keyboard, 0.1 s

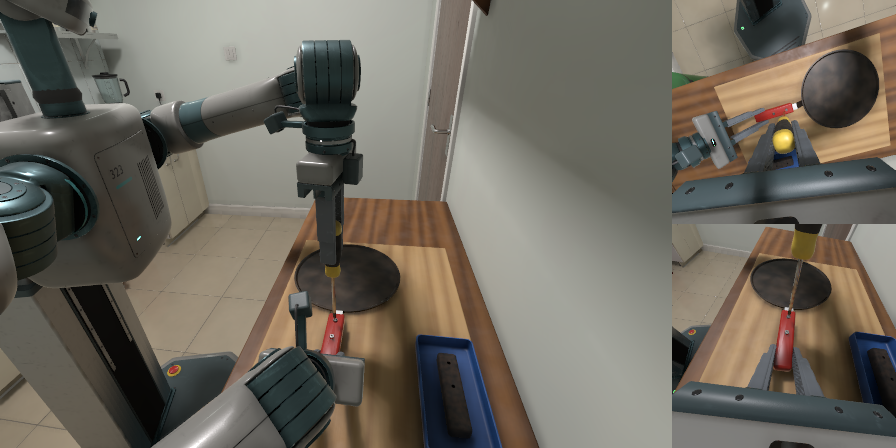R -24 456 347, 10 71 70, 99 0 -15, 30. L -13 285 422, -1 100 0, 29 0 96, 29. Base. Camera 505, -1 49 87, 100 2 0

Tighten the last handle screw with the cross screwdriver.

R> x10 L> a2 s10 q4 x29
